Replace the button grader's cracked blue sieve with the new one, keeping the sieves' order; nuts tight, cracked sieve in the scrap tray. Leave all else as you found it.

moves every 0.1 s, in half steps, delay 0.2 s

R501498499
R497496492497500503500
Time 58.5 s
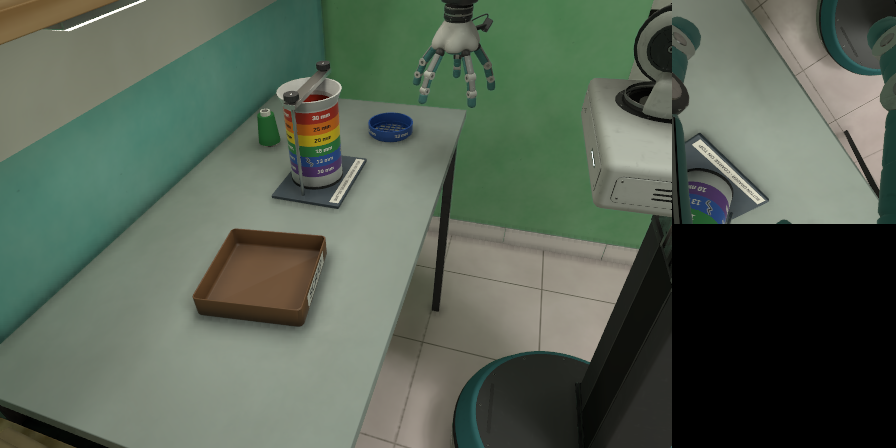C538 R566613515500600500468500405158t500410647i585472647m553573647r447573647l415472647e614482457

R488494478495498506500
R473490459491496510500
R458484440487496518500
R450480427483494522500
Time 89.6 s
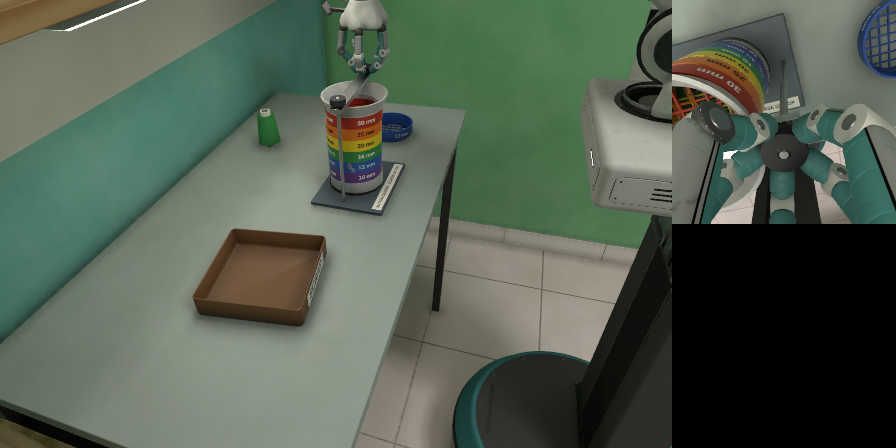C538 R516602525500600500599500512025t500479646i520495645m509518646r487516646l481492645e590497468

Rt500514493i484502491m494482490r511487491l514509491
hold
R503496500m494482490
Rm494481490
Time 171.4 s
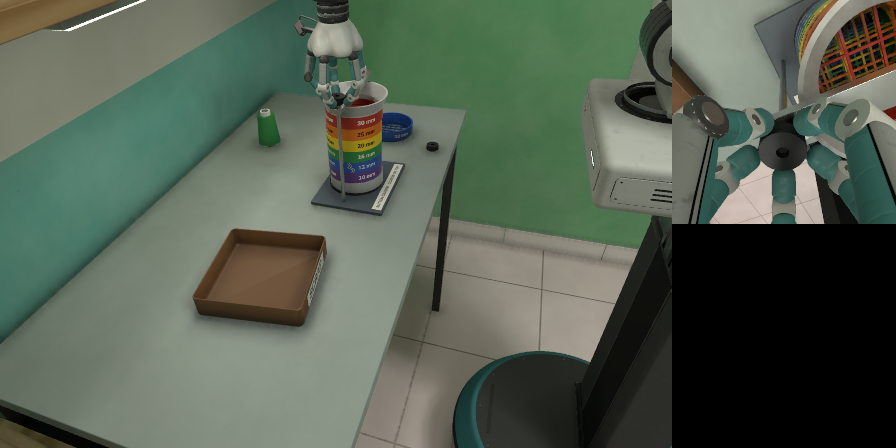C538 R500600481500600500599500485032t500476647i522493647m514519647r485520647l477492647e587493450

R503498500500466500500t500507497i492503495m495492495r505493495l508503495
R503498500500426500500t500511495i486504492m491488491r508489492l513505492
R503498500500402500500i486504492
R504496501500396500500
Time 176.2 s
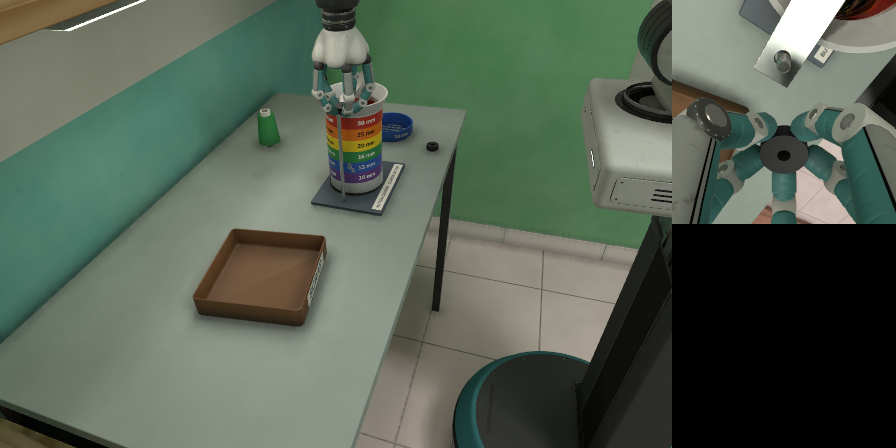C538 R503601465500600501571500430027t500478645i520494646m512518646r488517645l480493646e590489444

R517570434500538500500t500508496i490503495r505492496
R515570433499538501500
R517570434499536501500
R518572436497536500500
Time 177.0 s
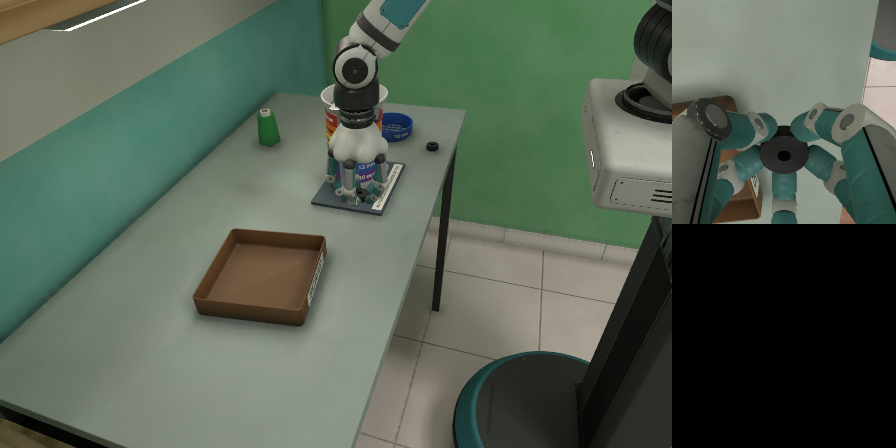C538 R509633435500600500522500402027t500479645i520494646m512518646r488517645l480494646e579496434

R516570436499538501500
R516570436500536500500
R516570441500532500500
R514566453499528501500
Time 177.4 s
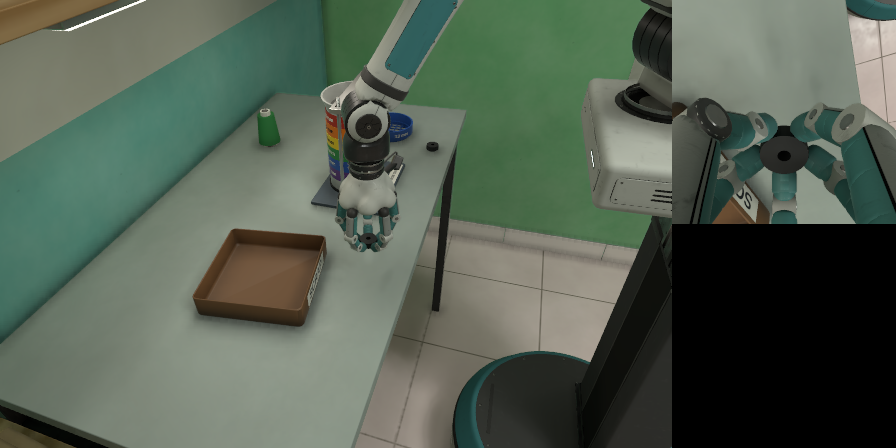C538 R512651419500600500490500400027t500479645i520494646m512518646r488517645l480494646e570506424

R507550471499518501500
R504532490
R503516500
R504506501
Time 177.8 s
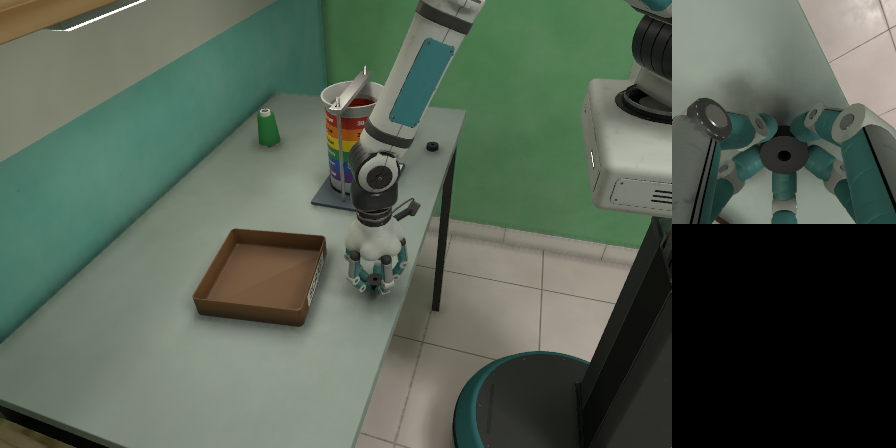C538 R514663410500600500474501404027t500479645i520494646m512518646r488517645l480494646e565513420

hold
hold
R501500501i491504495m494490494
hold
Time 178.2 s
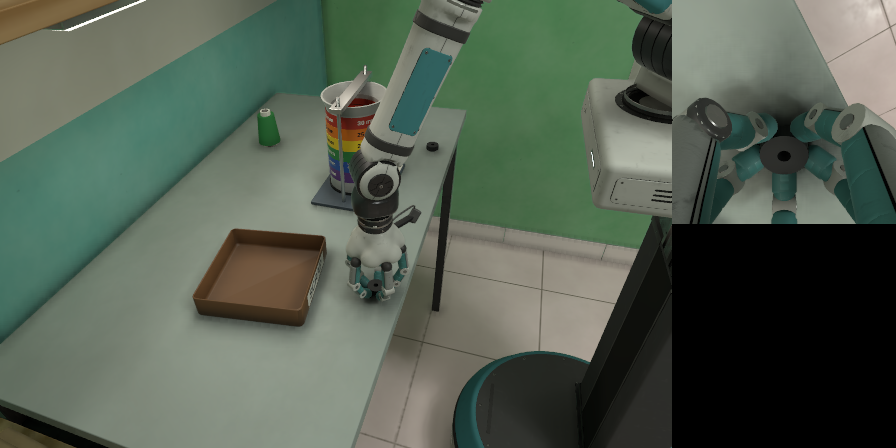C538 R514666410500600500473500404026t500479645i520494646m512518646r488517645l480494646e564514419

R501498501
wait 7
Rm495490495r504493496
Rt500504498i496502498m498495498r502497498l504502498
Rt500499500i500500501m499500500r500500501l500500501
Ri501500500m500501500r500501500l499500500
Rt500499500
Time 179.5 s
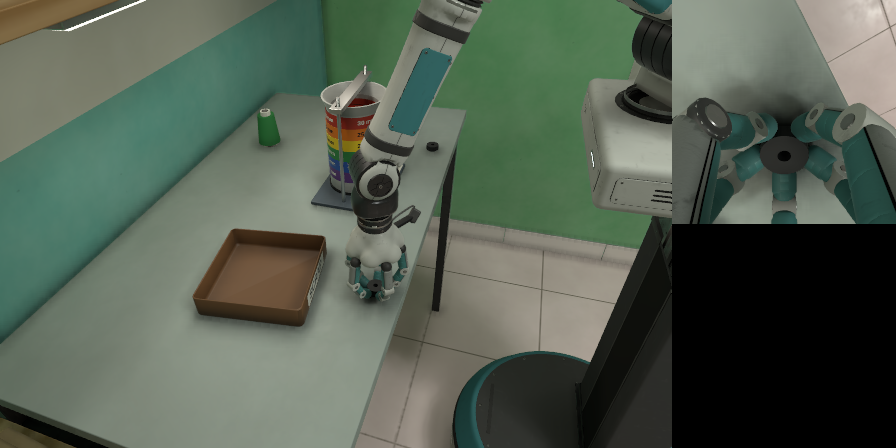C538 R514665410500600500474500404027t500478645i520494646m512518646r488518645l480494646e564514419

Ri501500499m501500499r499501499l499500499
Rt500499500i501499500m501501500r499501500l498500500
Rt500495500i506498500m504505500r496505500l494498500
Rt500494500i506497500m505505500l494498500
Rt500495501i505498501r497504501l495498501
Rr498502501
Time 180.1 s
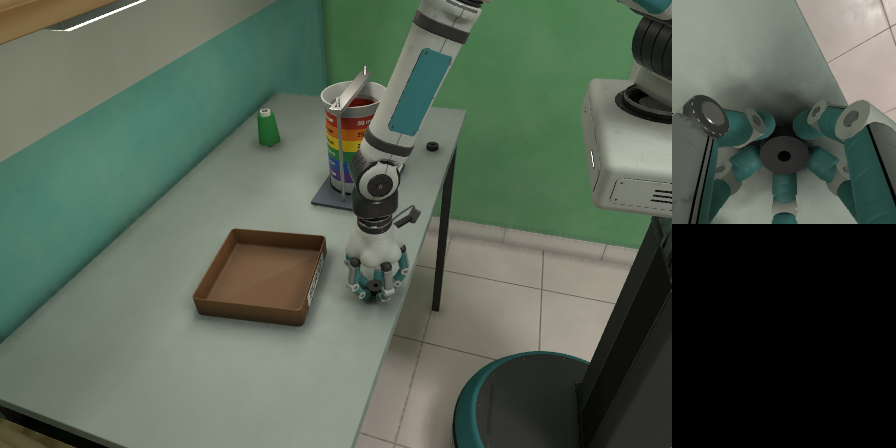C538 R514666410500600500474500404036t500474646i524493646m515522646r485521645l476492646e564514419

Ri502499501m501501501
hold
hold
R501482501t500498500i502499500m501501500r498502500l498499500
R503464503t500494500i505498500m503504500r496505500l494498500
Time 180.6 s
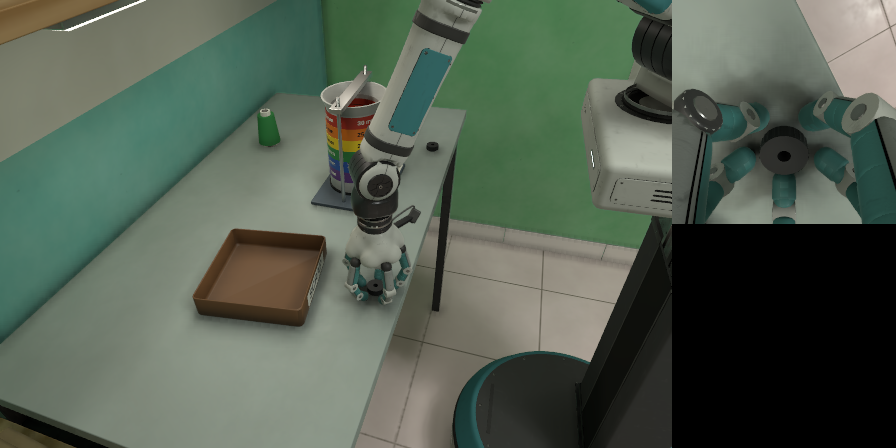C538 R514666410500600500474500404044t500470646i528491647m518525647r483524646l472491647e564514419

R503444503500502500500t500491500i508497500m505507500r495507500l491497500
R504432504500504500500t500490500i510497500m506508500r494509500l489497500
R502424518500510500500t500489500i511496500m507509500r493509500l489496500
R500422533500520500500t500489500i511496500m507509500r493510500l489496500
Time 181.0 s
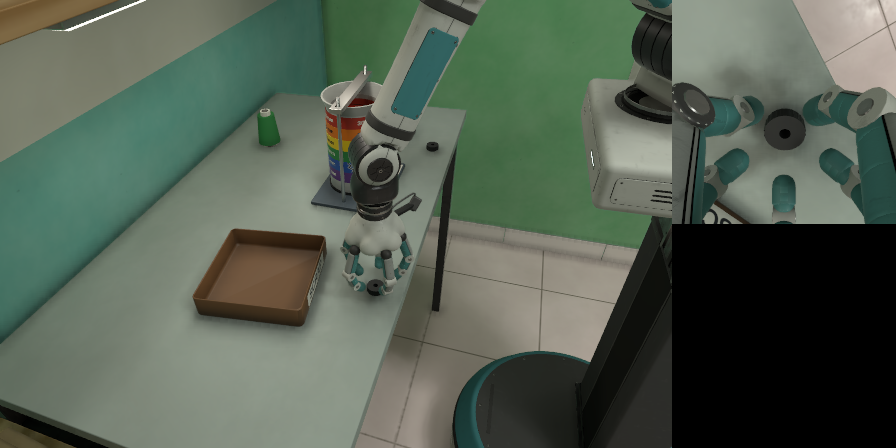C538 R514657410500600500473500404057t500463647i534489647m521530647r479529646l466489647e567509420

R499424545500528500500t500489500i512496500m507510500r493510500l489496500
R499426554500534500500t500489500i511497500m507510500r493510500l489496500
R498428558500536500500t500489500i511497500m507510500r493509500l489496500
R498426558500536500500t500489500i511496500m507509500r493509500l489497500
